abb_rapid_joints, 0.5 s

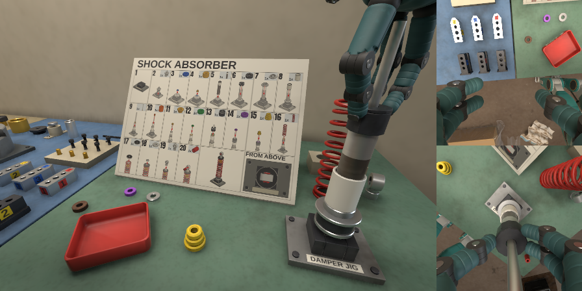R joints 103 42 -74 94 -82 91 -70, 461 -38 228, 1 -1 -100, 81 -59 1, 29, tips 0 -23 145, 12 21 146, -12 24 147. L joints 69 119 -50 114 -65 90 -71, 316 464 308, 0 0 -100, 0 -100 0, 60, tips 0 39 145, 12 -38 146, -12 -38 146. Torso joints 473. Base. Head 22 25. Camera 193 34 277, 84 34 -42, 37 -93 0
T_ROB_R: MoveAbsJ [103.2,41.5,-74.3,93.6,-82.1,90.6,-70.0], vmax, fine, tool0;
T_ROB_R: g_MoveTo 28.5;
T_ROB_R: Set_thumb [0.0,-22.7,145.1];
T_ROB_R: Set_index [11.5,21.5,146.0];
T_ROB_R: Set_middle [-11.5,24.4,146.6];
T_ROB_L: MoveAbsJ [68.6,119.0,-49.8,114.1,-64.7,90.2,-71.1], vmax, fine, tool0;
T_ROB_L: g_MoveTo 59.6;
T_ROB_L: Set_thumb [0.0,39.0,145.3];
T_ROB_L: Set_index [11.5,-37.7,146.1];
T_ROB_L: Set_middle [-11.5,-37.7,146.1];
Set_torso [472.6];
Set_base [0.0,0.0,0.0];
Set_head [21.8,24.7];

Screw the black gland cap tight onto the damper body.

T_ROB_R: MoveAbsJ [105.9,42.2,-77.9,93.4,-80.0,88.3,-11.7], vmax, fine, tool0;
T_ROB_R: g_MoveTo 13.8;
T_ROB_R: Set_thumb [0.0,-4.6,138.1];
T_ROB_R: Set_index [11.5,9.5,142.0];
T_ROB_R: Set_middle [-11.5,8.4,141.6];
T_ROB_L: MoveAbsJ [68.8,119.3,-49.7,114.1,-64.5,90.2,-71.2], vmax, fine, tool0;
T_ROB_L: g_MoveTo 60.0;
T_ROB_L: Set_thumb [0.0,39.3,145.4];
T_ROB_L: Set_index [11.5,-38.0,146.1];
T_ROB_L: Set_middle [-11.5,-38.0,146.1];
Set_base [0.0,-0.2,0.0];
